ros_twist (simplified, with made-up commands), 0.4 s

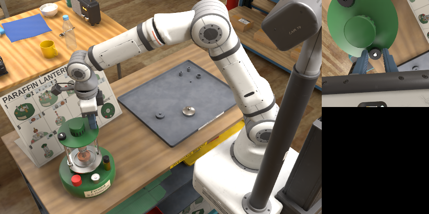R 419 413 270, -1 0 -100, 89 -46 -1, 30. Base. Camera -321 721 1074, 56 -45 -69, -63 -78 0

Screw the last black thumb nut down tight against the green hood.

twist: {linear: {x: 0.001, y: 0.000, z: 0.004}, angular: {x: 0.00, y: 0.00, z: 0.98}}
gripper: {position: 0.030}
cmd_vel: {linear: {x: 0.000, y: 0.000}, angular: {z: 0.000}}
